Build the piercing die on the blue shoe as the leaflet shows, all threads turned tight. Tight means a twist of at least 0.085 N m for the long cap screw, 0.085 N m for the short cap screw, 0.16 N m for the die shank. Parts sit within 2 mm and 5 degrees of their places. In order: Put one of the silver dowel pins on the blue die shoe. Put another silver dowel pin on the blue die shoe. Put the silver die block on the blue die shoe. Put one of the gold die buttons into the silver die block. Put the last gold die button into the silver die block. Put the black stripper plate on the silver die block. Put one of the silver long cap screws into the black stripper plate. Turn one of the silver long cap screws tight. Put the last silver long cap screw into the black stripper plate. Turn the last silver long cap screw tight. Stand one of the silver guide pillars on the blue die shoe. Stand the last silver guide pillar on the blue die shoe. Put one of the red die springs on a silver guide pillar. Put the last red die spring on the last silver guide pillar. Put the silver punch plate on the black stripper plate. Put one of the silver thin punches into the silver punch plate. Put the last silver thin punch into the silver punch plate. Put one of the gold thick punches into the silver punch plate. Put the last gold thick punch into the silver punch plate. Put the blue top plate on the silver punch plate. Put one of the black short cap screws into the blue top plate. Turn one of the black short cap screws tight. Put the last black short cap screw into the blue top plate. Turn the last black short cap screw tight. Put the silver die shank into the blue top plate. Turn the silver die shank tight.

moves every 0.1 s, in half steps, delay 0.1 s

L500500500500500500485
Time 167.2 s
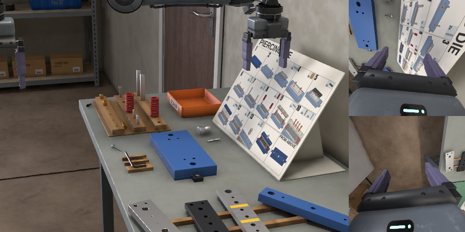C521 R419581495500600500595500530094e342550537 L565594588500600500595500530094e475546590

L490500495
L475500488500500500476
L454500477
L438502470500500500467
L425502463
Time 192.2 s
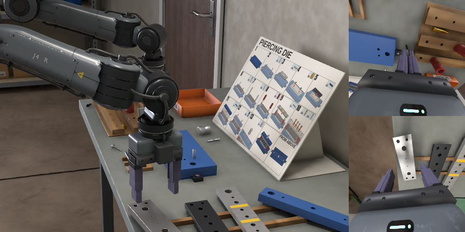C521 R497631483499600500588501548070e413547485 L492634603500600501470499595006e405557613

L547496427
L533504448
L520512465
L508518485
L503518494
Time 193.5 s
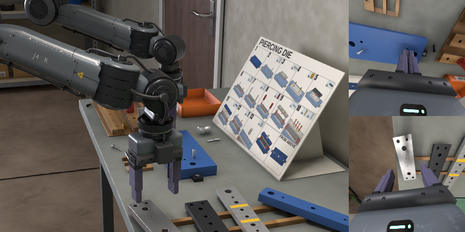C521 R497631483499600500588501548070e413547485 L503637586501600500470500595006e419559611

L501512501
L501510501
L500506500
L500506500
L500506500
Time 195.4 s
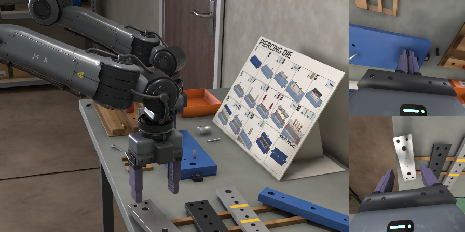C521 R497631483499600500588501548070e413547485 L503644586501600500470500595006e421559611

hold
hold
R500502500 L500496500
R500518500501500499500 L500480500
R500536500 L499462501500500500504
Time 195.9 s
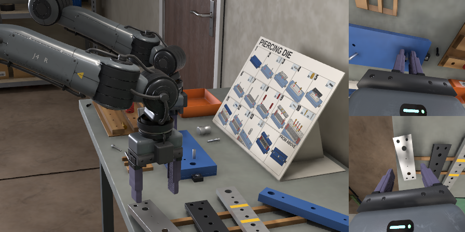C521 R497632483500600500588500548070e414547484 L503643586500600500470500595016e421559611

R500548500500500497500 L493448510500504500500
R501552499 L484442521500508500505
R499548499 L464456547500518500500
R500540500501500499500 L444476573499530501504
R499530501 L432490589500536503500
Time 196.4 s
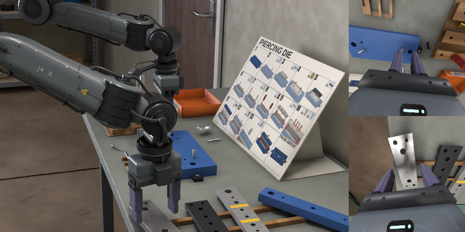C521 R497645482501600500588499548070e418548478 L497630593501600500480500598029e408558611

R499518501 L429496595501538501500
R500508500 L429496595500538500500e441486497
R500502500500500500460 L429496595500538500500e451486491
R501500501500500500460 L429498595500538500500e458488484
R501500499500500500460 L429498592500536500500
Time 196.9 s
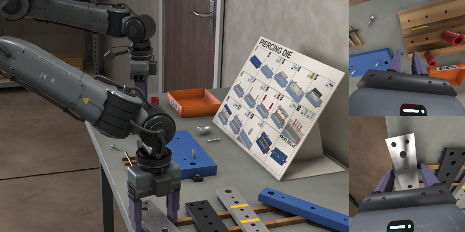C521 R497648483501600501588499548070e419549477 L478629619500600500516500599029e393554609

L432498589501534501500
R500500500500500500460 L440498582501532501500
R501500501500500500460 L450498570501524501500
R501500501500500500490 L458498555500516500500
R501500501500500500490 L463498548500508500500
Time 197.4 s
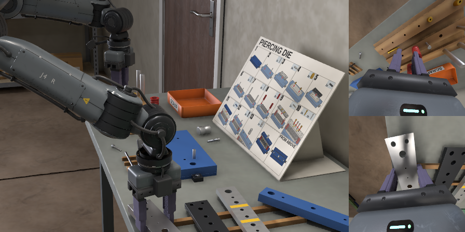C521 R497648483501600501588499548052e419549477 L463628640500600500542500591029e390553607

R501500501500500500490 L465498545501504501500
L468498545
L470500544500500500500
L473506538
L476514533
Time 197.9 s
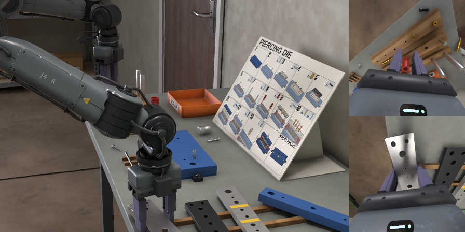C521 R497648483501600501588499548052e419549477 L453628652500600500546500589029e389553610

L483526523
L489534515
L494532508
L498524504
L500514500
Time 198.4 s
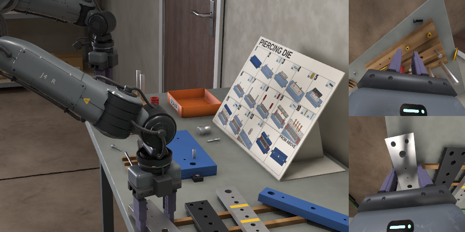C521 R497648483501600501588499548052e419549477 L449635658500600500546500589029e384550617

hold
hold
hold
hold
R501484504
R502470514499502499500
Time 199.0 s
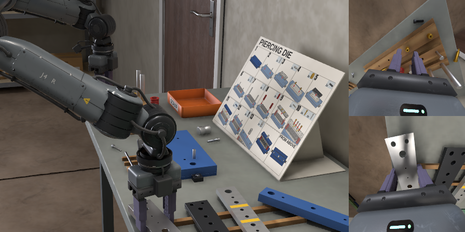C521 R497648483501600501588499548052e419549477 L449637658500600500546500589029e384550618

R508466541499504499500e492496497
R511468568500504500500e505500493
R515472587500504500500
R517478593500506500500 L501500501
R517482596501506501500
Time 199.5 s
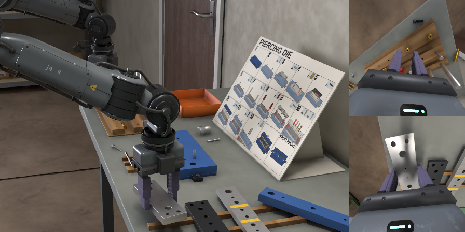C521 R499642496501600500589499545052e419549476 L449636658500600500546500589029e384550618

R517482596503506500500
R516480597501504499500
R514480595500504500500
R516482594500506500500
R516482594501506501500
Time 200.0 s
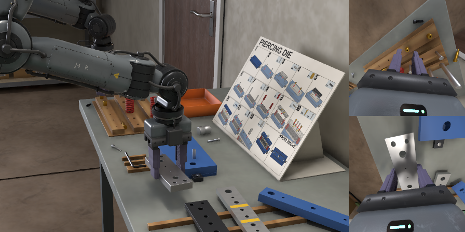C521 R503638522501600500592499540052e431553476 L449637658500600500546500589029e384550618

R514480595501504501500
R516480597500506500500
R517480596500506500500
R517480596501506499500
R514480593
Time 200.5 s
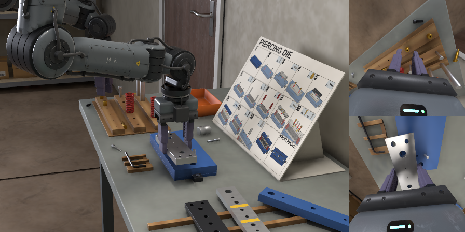C521 R507635548500600500594500534052e447558485 L449637658500600500546500589029e384550618

R513482588501504501500
R511492571501504501500
R509502551500504500500
R503510524
R502512509
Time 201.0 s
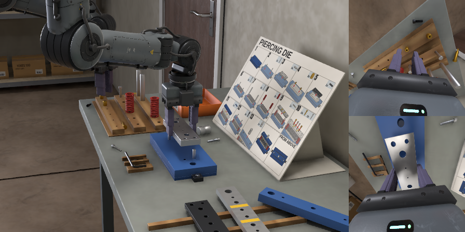C521 R511634569500600500595500530052e457558500 L449637658500600500546500589029e384550618

R500508500e501500499
Re503502494
hold
hold
hold
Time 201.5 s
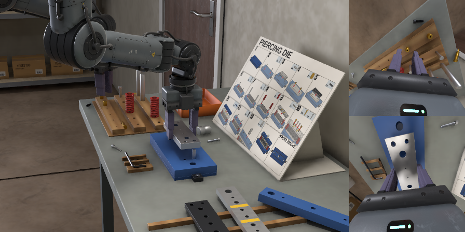C521 R511636570500600500595500530052e458558501 L449637658500600500546500589029e384550618

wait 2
R501500501
R503506500
R503506500
R503502500
R501500501
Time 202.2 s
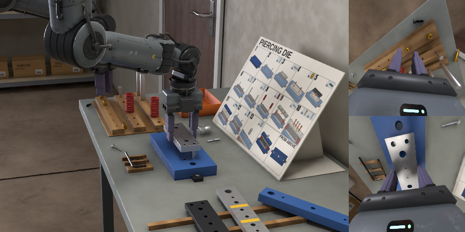C521 R511638570500600500595500530052e458558502 L449637658500600500546500589029e384550618

R501500501
hold
hold
hold
hold
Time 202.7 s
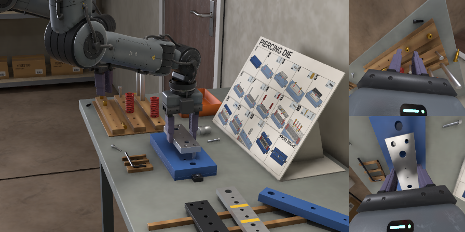C521 R511639570500600500595500530052e458558503 L449637658500600500546500589029e384550618

R501502499
R501508499
R500510500
R501510501
R501508501
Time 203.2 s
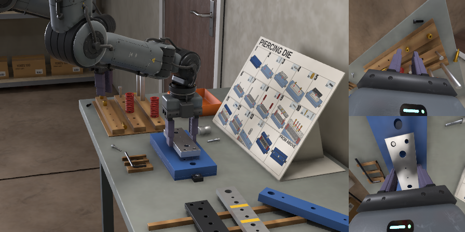C521 R511642570500600500595500530052e458558503 L449637658500600500546500589029e384550618

R501506501
R501502501
R501500501
R500498500
hold
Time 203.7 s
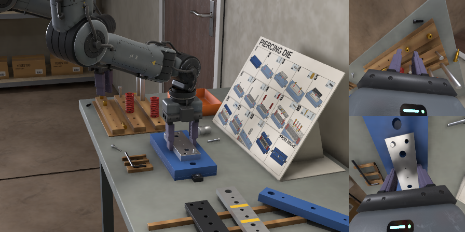C521 R511644570500600501595500530052e458557505 L449637658500600500546500589029e384550618

hold
R500502500500500500512
hold
hold
hold
hold
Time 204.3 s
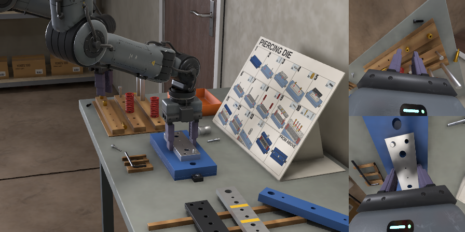C521 R511644570501600501595499530055e458557505 L449637658500600500546500589029e384550618

hold
R499492499 L500506500
R499474499 L501518501
R502462487 L501528501
R507458472500500500503 L501528501
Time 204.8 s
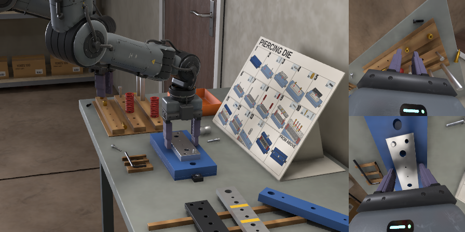C521 R511642570500600501595499530064e458558504 L449639658500600500546500589029e384550619

R511468444500500500504 L499524499
R514482411 L499516499
R516494393499500501506 L499508499
R519496388
R520496389 L500500500500500500471
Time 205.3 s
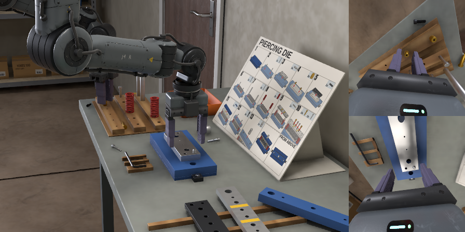C521 R514635552500600501595500530070e451559491 L449644658500600500546500589029e383549621

R518496389 L500500500
R518496389
R520496389
R520496389
R519494390
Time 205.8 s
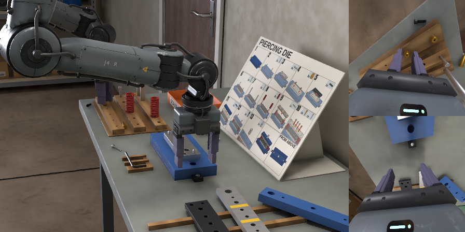C521 R519634522500600501595500530070e439557485 L449644658500600500546500589021e383549621

R517494395
R517496403
R514498417
R510496434e507502505
R508498452
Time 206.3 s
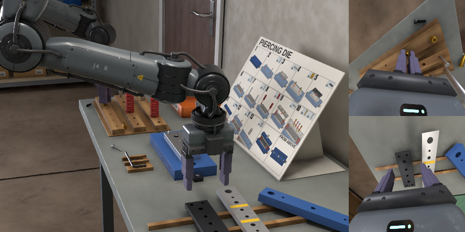C521 R523632494500600501595500530070e435556490 L449644658500600500546500589011e383549621

R507498466
R505498482
hold
hold
hold
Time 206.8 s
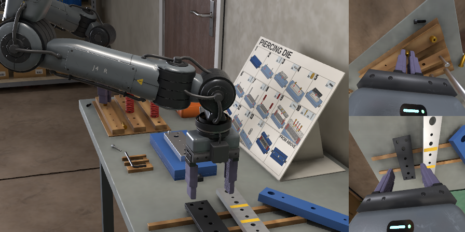C521 R525632486500600501595500530070e437556490 L449644658500600500546500589011e383549621

L500480500
L501460499
L507446490e510508466
L515440478e523514454
L535456449e525514453
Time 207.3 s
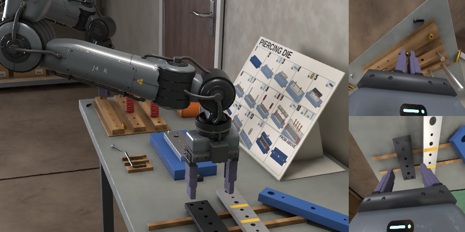C521 R525632486500600500595500530070e437556490 L450637658500600500546500589011e384550617

L553476424
L564490407
L567494401
L567496401
L567496401
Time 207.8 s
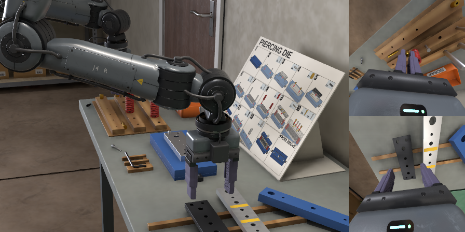C521 R525632486500600500595500530070e437556490 L463630637500600500546500589011e388552608

R500500500 L567496401
L567496401
L567496401
L567496401
L567496401
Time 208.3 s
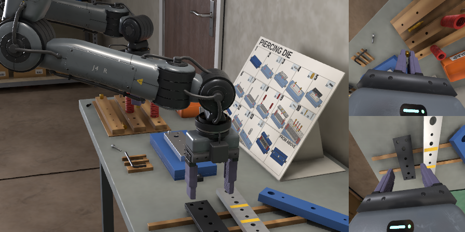C521 R525632486500600500595500530070e437556490 L482629610500600500546500589011e397555613

L567496401
L567496401
L567496401
L567496401
L565496402
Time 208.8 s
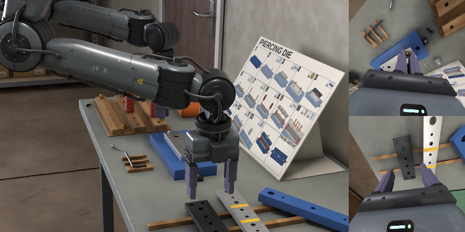C521 R525632486500600500595500530070e437556490 L500628582500600500546500589011e417558612

L559502413
L548510429
L532524455
L517534477
L505534493
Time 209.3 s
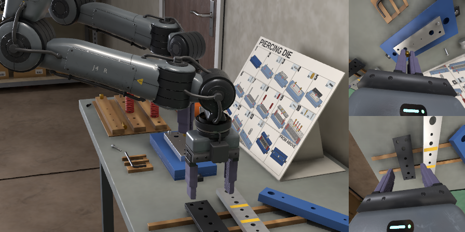C521 R525632486500600500595500530070e437556490 L514630561500600500546500589011e437557604

L500526497
L500514500
hold
hold
hold
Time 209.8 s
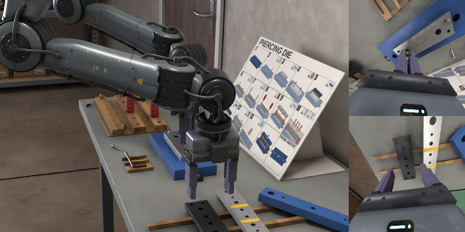C521 R525632486500600500595500530070e437556490 L515636560500600500546500589011e440556604

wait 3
L500506500
L500512500
L500510500
L499508499
L499506499
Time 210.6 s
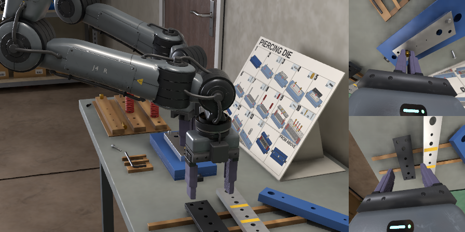C521 R525632486500600500595500530070e437556490 L515638560500600500546500589011e441556604

L500504500
hold
L500502500
hold
hold
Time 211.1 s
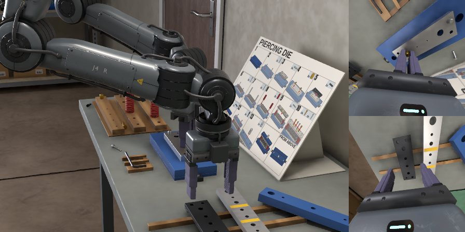C521 R525632486500600500595500530070e437556490 L515639560500600500546500589011e441556604

L500504500
L500510500
L500510500
L500506500
hold
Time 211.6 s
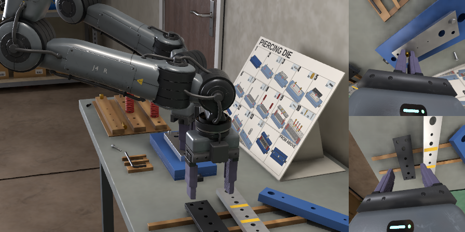C521 R525632486500600500595500530070e437556490 L515640560500600500546500589011e442556603

hold
hold
L500500500500500500510
hold
hold
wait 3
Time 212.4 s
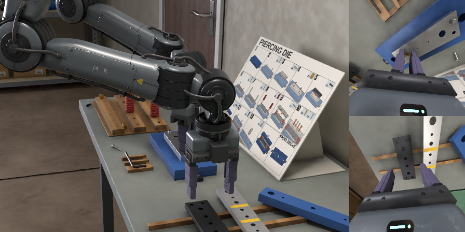C521 R525632486500600500595500530070e437556490 L515641560500600500546500589021e442556603

L500492503
L500476508
L500472530500500500505
L497478562
L497484595500500500503
